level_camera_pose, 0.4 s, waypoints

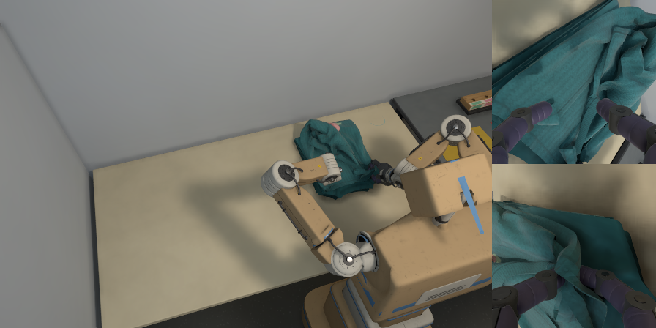R 490 1347 974, -26 70 66, 20 71 -68, 1, tips 0 -11 144, 0 7 144. L 289 1274 944, 13 73 67, 11 -68 72, 41, tips 0 29 146, 0 -28 147. Base. Camera 1409, -2 80 60, 100 3 0
R623837494474570566520571432001t500500500i500500500 L572819486513573567511432572041t500500500i500500500 B500500500

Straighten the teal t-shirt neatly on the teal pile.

R622837494474571566520571432000t500524486i500468478 L569823509531574560533433566043t500501500i500499500
